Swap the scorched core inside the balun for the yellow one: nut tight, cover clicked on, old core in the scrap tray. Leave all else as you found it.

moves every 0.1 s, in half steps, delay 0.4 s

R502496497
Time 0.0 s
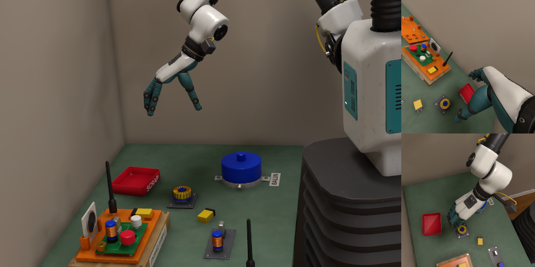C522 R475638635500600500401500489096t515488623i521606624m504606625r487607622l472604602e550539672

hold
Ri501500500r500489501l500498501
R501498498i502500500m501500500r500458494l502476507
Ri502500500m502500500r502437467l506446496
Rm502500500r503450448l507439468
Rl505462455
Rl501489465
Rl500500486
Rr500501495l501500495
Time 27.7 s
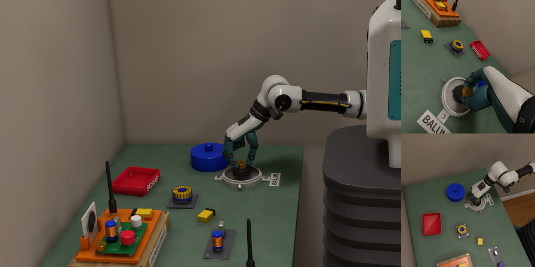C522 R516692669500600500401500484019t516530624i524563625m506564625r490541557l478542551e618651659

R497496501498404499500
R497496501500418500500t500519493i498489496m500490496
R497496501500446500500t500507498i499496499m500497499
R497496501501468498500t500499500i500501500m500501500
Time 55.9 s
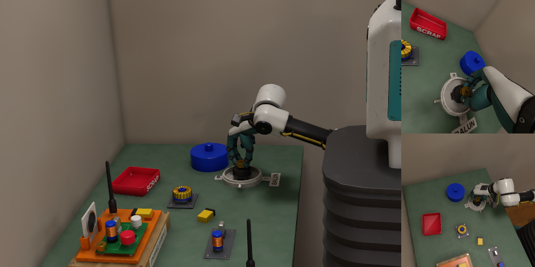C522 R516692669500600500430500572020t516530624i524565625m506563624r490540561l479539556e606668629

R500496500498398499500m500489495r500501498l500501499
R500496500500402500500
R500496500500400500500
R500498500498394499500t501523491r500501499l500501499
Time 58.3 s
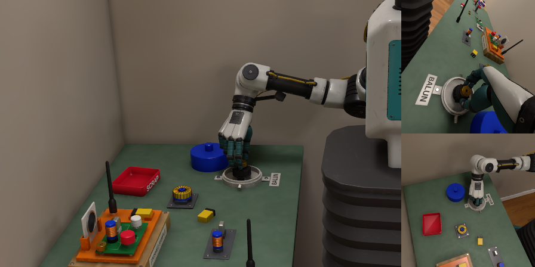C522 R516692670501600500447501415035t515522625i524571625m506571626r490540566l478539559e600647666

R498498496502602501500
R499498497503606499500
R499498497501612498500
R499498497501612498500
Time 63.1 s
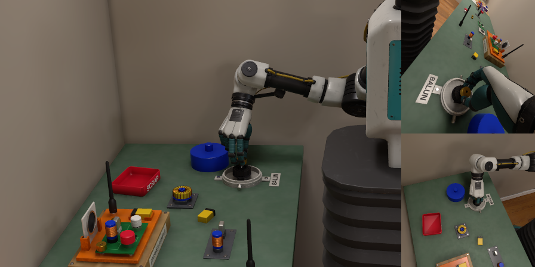C522 R516690670500600499459499409020t515529624i524564625m506564625r490543555l478542551e597647666

R420510488500534500500t503518495i498490497m500492497
R411514487500538500500t503520494i498488497m500491497
R411518487500540500500t503521493i498488496m500491496
R411518487502540501500t502521493
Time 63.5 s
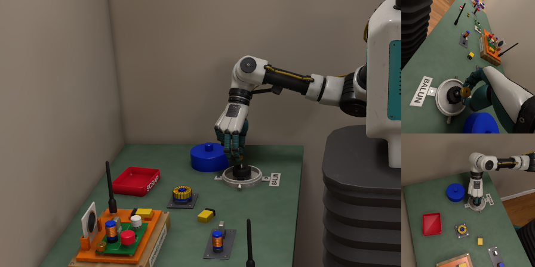C522 R512686669500600499453499412020t515529624i524564625m506564625r490543555l478542551e595647666

R418522489502538501500
R428524490502534501500
R454536495502522501500
R479544496502512501500
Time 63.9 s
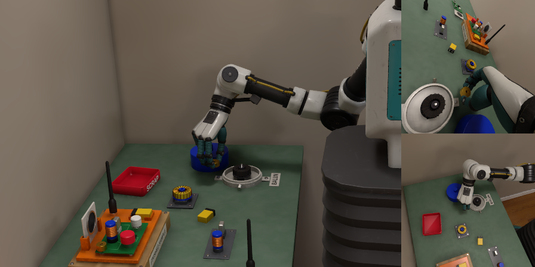C522 R495690667500600499432499426020t516529624i524564625m506563625r490543555l478542551e582653656

R497540498
R501526498t501516496i499491498m500494498
R501510498t500505499i500497499m500498499
Rt500499500i500501500m500501500
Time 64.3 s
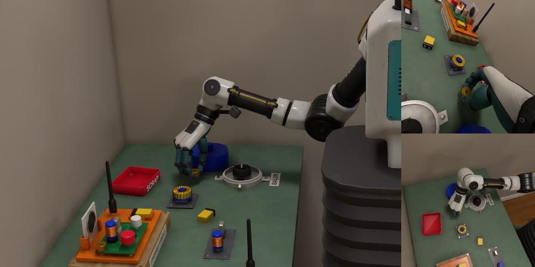C522 R483696666500600499420500440020t515529624i524564625m506563625r490543555l478542551e571654647

R502498497t500497500i499503500m500503500
Rt500495500i499505500m500505500
Rt500494500i500507500m500507500r500498504l500498504
Rt500494500i500505500r500499503l500499503
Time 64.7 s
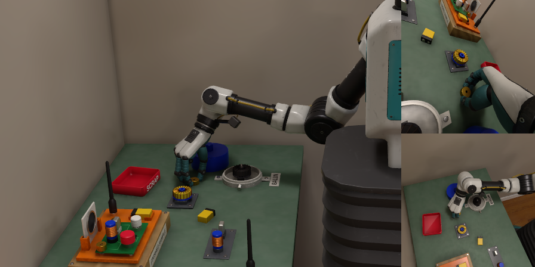C522 R482702666500600499419499441021t515528625i524564626m507564625r490543555l478542551e570655645

Rt500495500r500498507l501498506
R501488498r500499504l501499503
R501474498l500500503
R506454499t500501500r500500502l500500502
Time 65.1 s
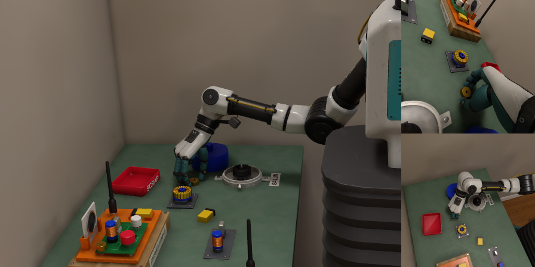C522 R482702666500600500419500441033t515523624i524571626m507570625r490542558l478541553e570655645

R512438500t500502500
R532438501t500489500i500512500m500513500r500500502l500500502
R556448504i500513500r500500502
R586468506l501500501
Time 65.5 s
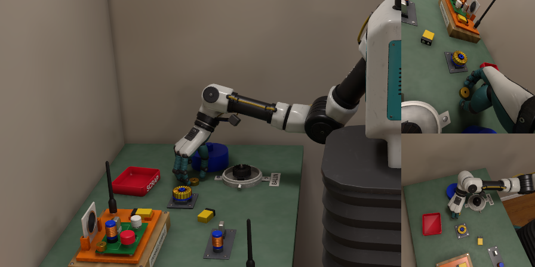C522 R482699666500600499419500441038t515519624i523572626m506572625r490540562l478540557e570655645

R603482508
R608494508r500500501
R599496508
R579498505
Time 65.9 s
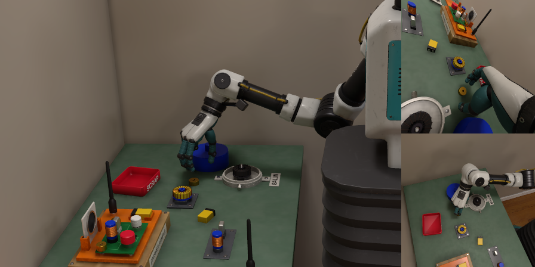C522 R490689667500600500419500441058t515511625i523583626m507583625r490540565l478540559e577655650

R558496501
R533498500
R514498500
hold
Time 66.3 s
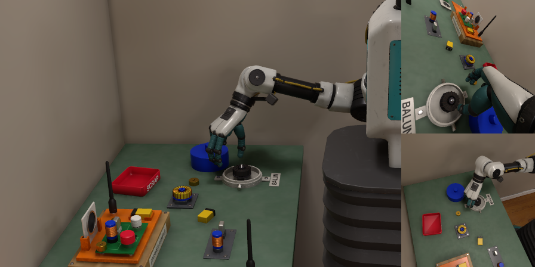C522 R510688669499600500419500441062t515508624i523585626m507585625r490540566l479540559e601650663

hold
hold
hold
hold
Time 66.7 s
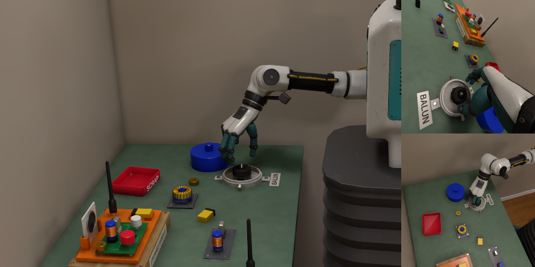C522 R516688669500600500419499441062t515508624i523585626m507585625r490540566l479540559e612642670

R498498499
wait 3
R499510497
R499522497
R499532497
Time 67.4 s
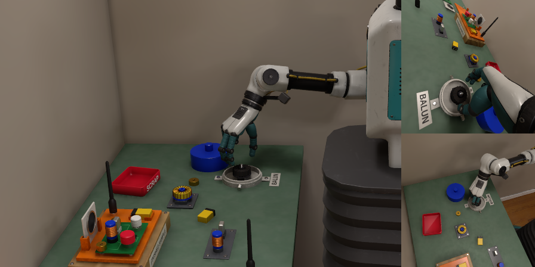C522 R516688669500600499419499441062t515508624i523585626m507585625r490540566l479540559e612642670

R499534497
R499530497
R499522497t500506500i500495500m500494500
R499510497t500512500i500489500m500488500
R501504498t500512500i500489500m500488500
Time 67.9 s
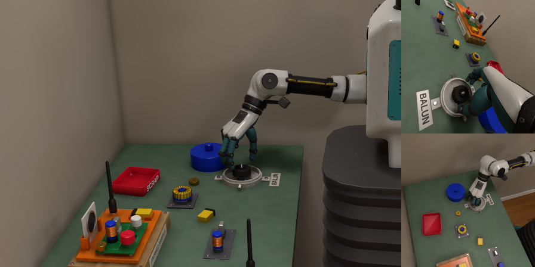C522 R516692669500600499419499441062t515508624i523585626m507585625r490540566l479540559e611645668

Rt500511500i500488500m500488500
Rt500499500i500497500m500498500
Rt501508499i500496499m500497499r500500499l500500499
Rt502520496i499492498m499493497r500500497l500500497
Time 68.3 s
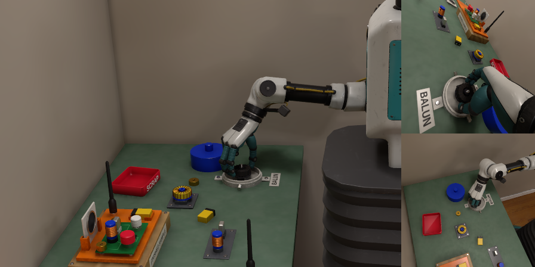C522 R515697669500600499419499441051t515514624i523580626m507579625r490540566l479540559e610648665

Rt502526493i499488497m499490496
R499488497r500500497
R499472497t502526493i498485497m500487496r500500497l501500498
R498452499l501501498
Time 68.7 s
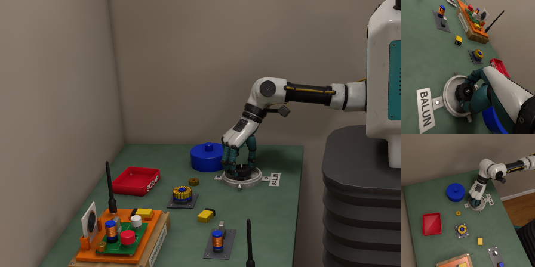C522 R516697669500600500419499441041t515518625i524574626m507573625r490540565l479540559e610648665

R499440497r500500497l500500498
R491436499500502500500l500500498
R476442497500508500500r499500497l500500498
R452460498499518502500
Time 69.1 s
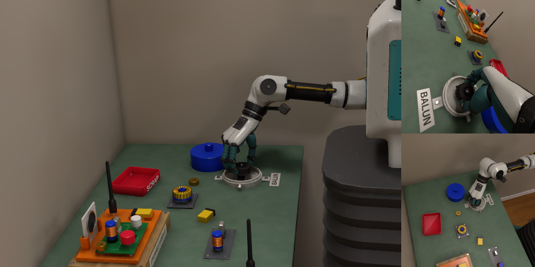C522 R516694669500600500419500441039t515520624i524574626m506573625r491540561l479540556e611647666

R428482498498530503500r500501498l500501498
R409498495498538503500
R400504494500540504500
R397506495500542504500r499501499l500501499
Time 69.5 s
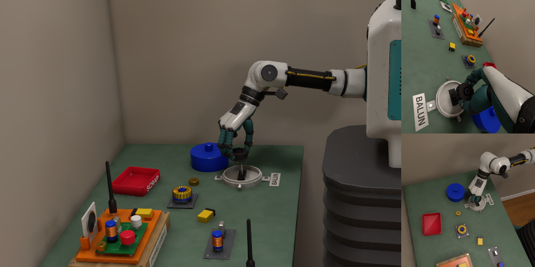C522 R513684669500600500417500444039t515520624i524574626m506573625r490540558l479540553e610642671

R399506496499542506500
R399504496500542507500
R401504497501542506500r500502499
R399504496503542507500
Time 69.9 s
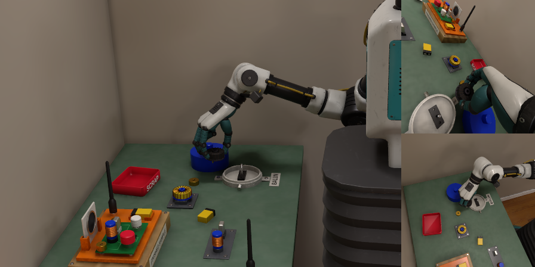C522 R496683669497600498406496466039t515520624i524574626m506573625r490541557l479541551e595654658

R399504496503542507500
R399504496503542507500
R399504496503542507500
R403504496503542507500
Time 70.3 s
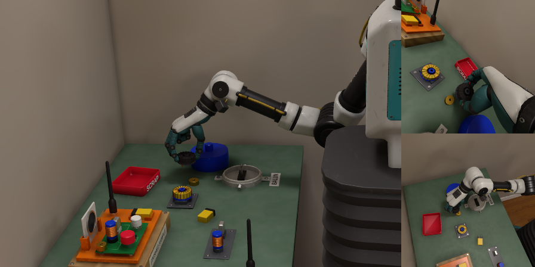C522 R476685669493600498400493493039t515520624i524574626m506573625r490542556l478542551e575659643

R411502496503538507500
R427500497504532505500
R446500497502522504500
R469498497503514502500
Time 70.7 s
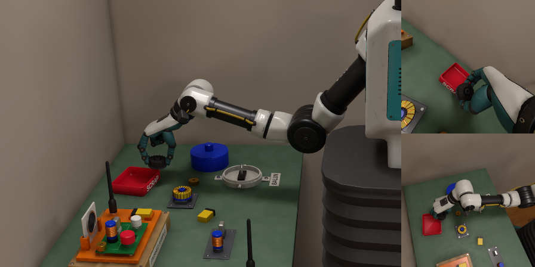C522 R456687668490599501403490521039t515520624i524574626m506573625r490543556l478542551e557654631

hold
hold
hold
hold
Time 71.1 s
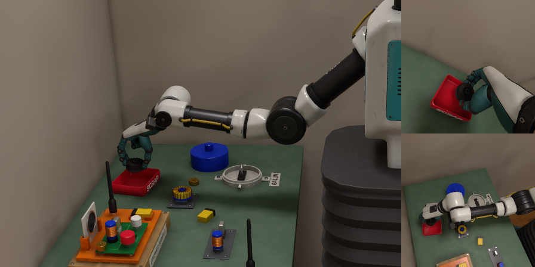C522 R442687668488599504409487539039t515519624i524574626m506573625r490543556l478542551e544646625

hold
hold
hold
hold
hold
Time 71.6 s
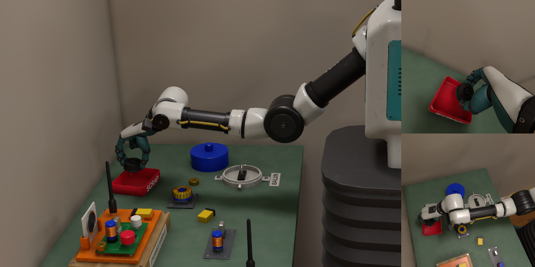C522 R441687668488599506409486540039t515519624i524574626m506573625r490543556l478542551e543644624

R506510494
R507524493
R507538493
R502536497
R502530497
R501518498t501520496i498488498m500491498
R501508498t500507499i499496499m500497499
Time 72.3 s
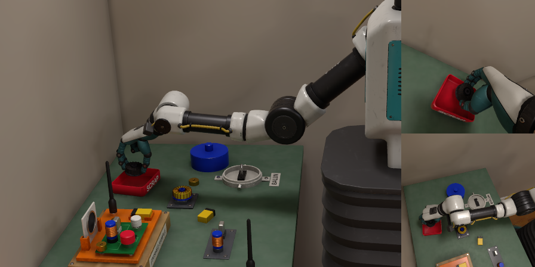C522 R442691668488599506409487540039t515519624i524574626m506573625r490543556l478542551e543645624

R501502498t500499500i500501500m500501500
Rt500497500i500503500m500503500
Rt500496500i500505500m500505500
Rt500496500i500505500m500505500r500498504l500498504
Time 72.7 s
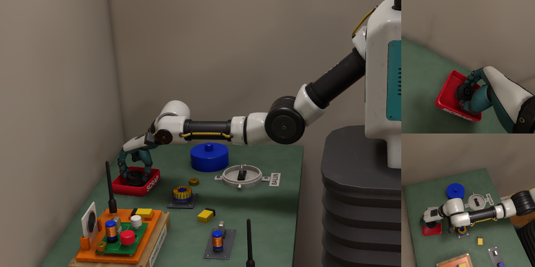C522 R442697668488599506409486540039t515519624i524574626m506573625r490543556l478542551e543645624

Rt500498500i500502500m500503500l500499503
Rr500498507l501498506
R502494497t500501500r500500504l500500503
R502480497r500500502l500500503
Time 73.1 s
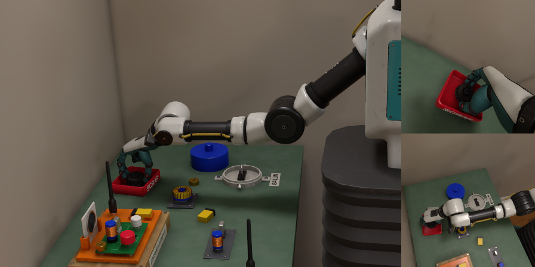C522 R442698668488599506409486540048t515515624i524578626m506577625r490543556l478542551e543645624

R502462497r500500502l500500502
R510448492500494500500
R518448486498484499500t500494500i500506500m500506500r500500502
R534464476498472496500r500500502l501500501
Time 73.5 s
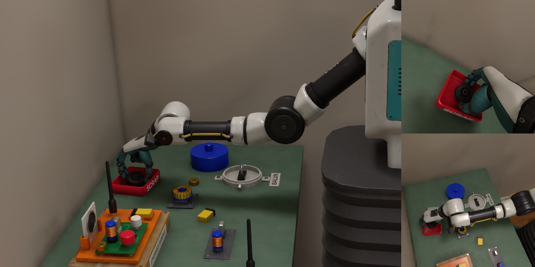C522 R442697668488599506409486540051t515514624i524579626m506579625r490541563l478540557e543645624

R542482470498464496500
R548496464499460494500
R547496463499460494500l500499501
R548494461499460494500
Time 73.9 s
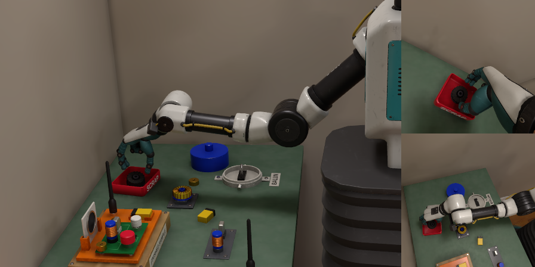C522 R444689666488599504407487534056t514512625i524582626m506582625r490541565l478540558e545647624

R548496461499460494500
R549498462501458494500
R547498463501458494500
R547498463500458493500
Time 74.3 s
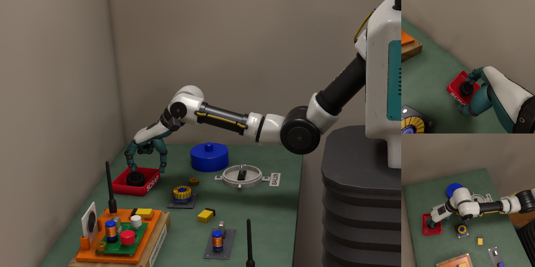C522 R453688659490600501401490509062t514508624i524585626m506585625r490541566l479539560e552653625

R547496463499460494500
R548496461500460496500
R547496463500460496500
R544496464501462494500
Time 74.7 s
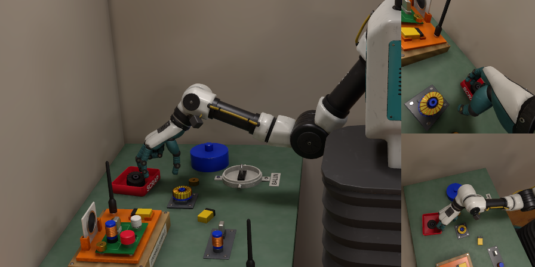C522 R462688652494600500402494481062t514508624i524585626m506585625r490541566l478539560e558656627

R539496468501466494500
R530498474502474497500
R521498482501482498500
R513498491
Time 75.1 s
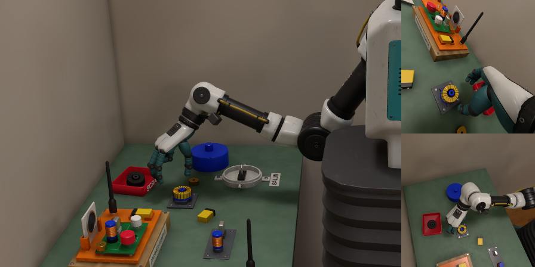C522 R471688645497600499410497456062t514508624i524585626m506585625r490541566l478539560e563659628

hold
hold
R499496497500500500500
hold
